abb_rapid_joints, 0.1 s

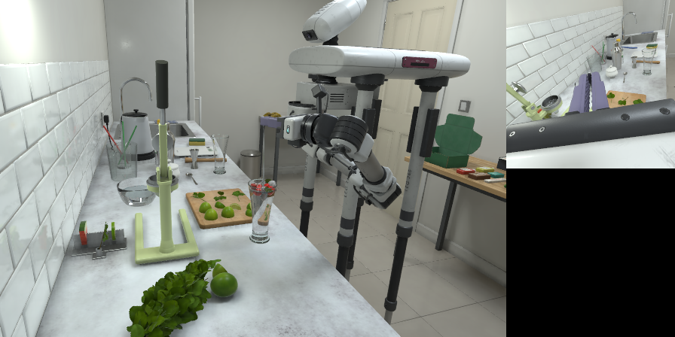R joints -111 69 53 98 23 88 53, 501 299 1240, 50 -87 -1, -87 -50 0, 6. Torso joints 666. Base. Camera 803 1094 1376, -31 -90 -30, -95 31 4
MoveAbsJ [-111.2,68.8,53.3,98.4,22.9,88.0,52.5], vmax, fine, tool0;
g_MoveTo 5.8;
Set_torso [665.8];
Set_base [0.0,0.0,0.0];

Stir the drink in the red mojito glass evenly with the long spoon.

MoveAbsJ [-110.2,71.4,51.4,97.2,21.1,87.1,50.9], vmax, fine, tool0;
g_MoveTo 0.4;
Set_base [-0.1,-0.1,0.0];
